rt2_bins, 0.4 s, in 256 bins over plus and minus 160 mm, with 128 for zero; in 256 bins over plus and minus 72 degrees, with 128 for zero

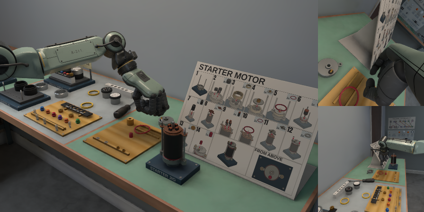R 624 283 84, 1 -1 -100, 92 -40 1, 3, tips 22 40 129, 24 73 131, 8 52 89, -14 49 80. Base. Camera 764 -689 580, -10 90 -42, 99 11 -1

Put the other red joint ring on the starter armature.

0 122 139 105 128 129 130 250 128 128 128 128 128 128 128 128 128 128 128 128 128 128 128
